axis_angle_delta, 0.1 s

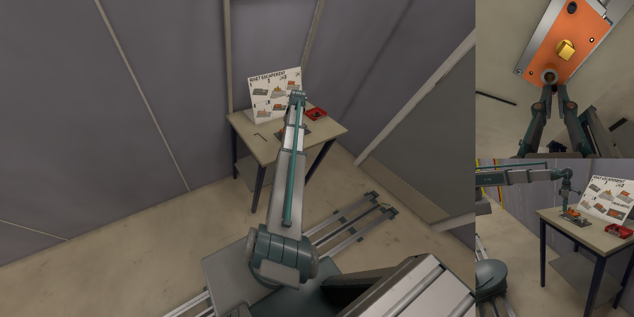R 569 -451 914, 0 0 -100, -80 -61 0, 9. Base. Camera 24 137 1558, 58 -27 -77, -43 -90 0

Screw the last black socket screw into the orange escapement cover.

position: 0.4 0.1 0.0; rotation: 0.00 0.00 -1.00 36.5; gripper: 0.6
base: 0.0 0.0 0.0
